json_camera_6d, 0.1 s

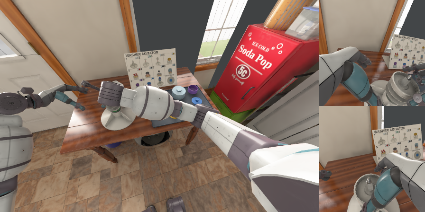R -286 -55 628, -55 40 74, 28 -74 61, 85, tips 21 -14 152, 21 130 153, 8 55 93. L -432 -42 603, 67 28 69, 31 74 -60, 119, tips 21 14 152, 30 -130 154, 6 -130 154. Base. Head -17 51. Camera 1403, 0 -63 -78
{"right": {"position": [-0.286, -0.055, 0.628], "rotation": [-0.790, -0.537, -0.295, 0.279, -0.744, 0.608], "gripper": 0.085, "thumb": [0.021, -0.014, 0.152], "index": [0.021, 0.130, 0.153], "middle": [0.008, 0.055, 0.093]}, "left": {"position": [-0.432, -0.042, 0.603], "rotation": [0.678, -0.609, -0.412, 0.305, 0.743, -0.596], "gripper": 0.119, "thumb": [0.021, 0.014, 0.152], "index": [0.030, -0.130, 0.154], "middle": [0.006, -0.130, 0.154]}, "base": [0.000, 0.000, 0.000], "head": [-0.303, 0.895]}

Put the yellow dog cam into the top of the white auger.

{"right": {"position": [-0.275, -0.062, 0.614], "rotation": [-0.790, -0.537, -0.294, 0.279, -0.744, 0.608], "gripper": 0.085, "thumb": [0.021, -0.014, 0.152], "index": [0.021, 0.129, 0.154], "middle": [0.008, 0.054, 0.093]}, "left": {"position": [-0.431, -0.043, 0.602], "rotation": [0.678, -0.609, -0.412, 0.305, 0.743, -0.595], "gripper": 0.119, "thumb": [0.021, 0.014, 0.152], "index": [0.030, -0.130, 0.154], "middle": [0.006, -0.130, 0.154]}, "base": [0.000, 0.000, 0.000], "head": [-0.302, 0.895]}
